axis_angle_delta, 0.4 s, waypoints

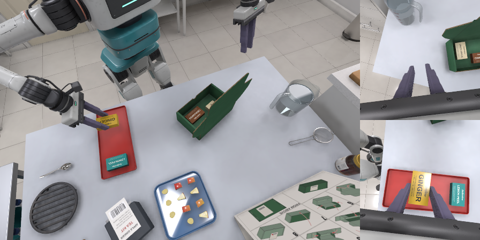R 328 -367 877, 18 33 -93, 88 -47 0, 51. L 528 280 987, 28 1 -96, 1 -100 0, 30. Base. Camera 800 -338 1496, -36 29 -88, 68 73 -4

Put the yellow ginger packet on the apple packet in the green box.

right position: 6.6 11.9 1.9; rotation: 0.01 0.00 -1.00 16.7; gripper: 4.8
left position: 0.0 0.0 0.0
base: 0.0 0.0 0.0
